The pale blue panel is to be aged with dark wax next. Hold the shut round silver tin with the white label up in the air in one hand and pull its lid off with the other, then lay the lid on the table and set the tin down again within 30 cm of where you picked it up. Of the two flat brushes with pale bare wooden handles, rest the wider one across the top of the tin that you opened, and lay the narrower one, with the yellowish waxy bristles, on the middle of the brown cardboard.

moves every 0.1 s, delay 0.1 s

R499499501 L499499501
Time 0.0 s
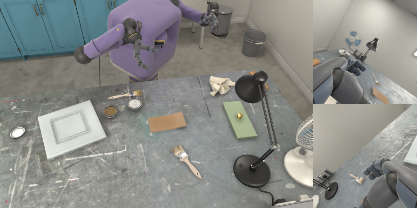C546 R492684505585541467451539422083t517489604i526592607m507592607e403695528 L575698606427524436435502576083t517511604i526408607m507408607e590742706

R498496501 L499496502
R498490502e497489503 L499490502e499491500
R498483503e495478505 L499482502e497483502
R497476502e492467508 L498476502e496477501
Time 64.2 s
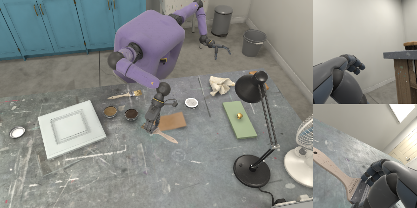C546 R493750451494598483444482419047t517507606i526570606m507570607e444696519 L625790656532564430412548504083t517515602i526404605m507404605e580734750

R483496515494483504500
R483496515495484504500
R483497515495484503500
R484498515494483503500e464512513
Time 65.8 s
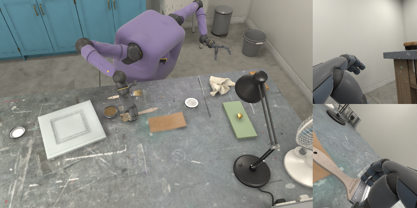C546 R465751475503599485543485411047t517507606i526570606m507570606e398696551 L625790656532564430412548504083t517515602i526404605m507404605e580734750

R484503512506484503500
R485503511506485503500
R488503510505487502500
R491502508504490502500
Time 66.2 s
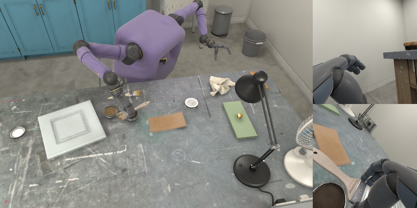C546 R459753480502600495563495422047t517507606i526570606m507570606e393703554 L625790656532564430412548504083t517515602i526404605m507404605e580734750

R492501507503492502500
R495500504502495501500
R498499502
hold
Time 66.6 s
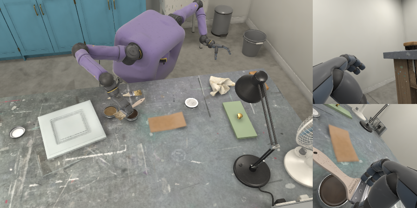C546 R456754483500600500572500431047t517507606i526570606m507570606e391707554 L625790656532564430412548504083t517515602i526404605m507404605e580734750

hold
R501508500
R503517499
R503519499
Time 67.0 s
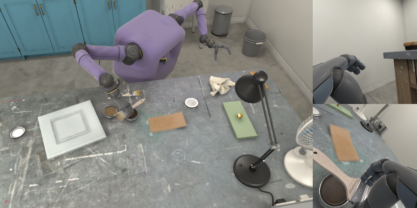C546 R456755482500600500572500431047t517507606i526570606m507570606e391707554 L625790656532564430412548504083t517515602i526404605m507404605e580734750

R501517500
R499513501
R499509501
R499504501
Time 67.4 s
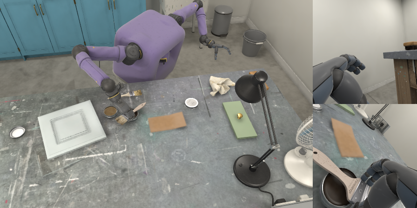C546 R457763482500600500572500431047t517507606i526570606m507570606e391708552 L625790656532564430412548504083t517515602i526404605m507404605e580734750

hold
hold
Rt502520498i500486497m500493499
Rt501507500i500495500m500498500
Rt500499500i500501500m500501500
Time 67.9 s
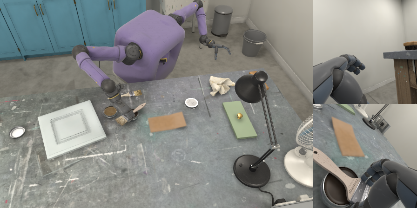C546 R457764482500600500572500431047t517507606i526570606m507570606e391708552 L625790656532564430412548504083t517515602i526404605m507404605e580734750

Rt500497500i500503500m500503500
Rt500495500i500505500m500505500
Rt500493500i500510500m500510500
Rt500495500i500508500m500508500
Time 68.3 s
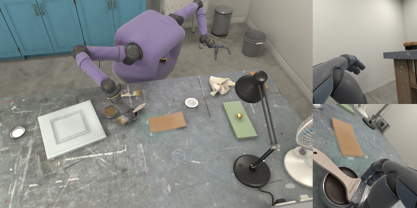C546 R457764482500600500572500431054t517503606i526573607m507573607e391708552 L625790656532564430412548504083t517515602i526404605m507404605e580734750

Rt500499500m500505500
R500497501i500501500
R500487501
R499475501499499500500
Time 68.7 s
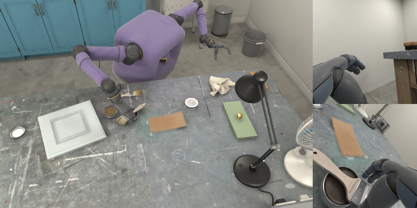C546 R457764482500600500572500431065t517499606i526580607m507580607e391708552 L625790656532564430412548504083t517515602i526404605m507404605e580734750

R499467505499498500500
R500466509500496500500
R500476510500490500500
R499489509500484500500
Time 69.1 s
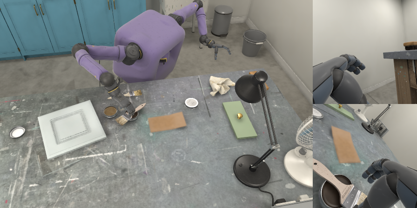C546 R457752484500600500574500433065t517500606i526580607m507580607e390707554 L625790656532564430412548504083t517515602i526404605m507404605e580734750

R500496509500481499500
R500497511500481499500
R500497513500481500500
R500498514500481500500
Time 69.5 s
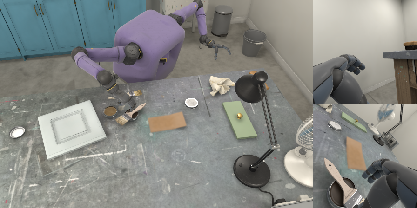C546 R457749488500600499589499454065t517500606i526580607m507580607e389713553 L625790656532564430412548504083t517515602i526404605m507404605e580734750

R500498514500482500500
R500498514500482500500
R500498514500481500500
R500499514500481500500
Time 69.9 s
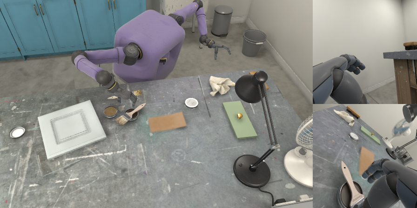C546 R457749494500600499598499481065t517500606i526580607m507580607e388718551 L625790656532564430412548504083t517515602i526404605m507404605e580734750

R500499514500481500500
R500499514500482501500
R500499514501482501500
R500500515501481500500
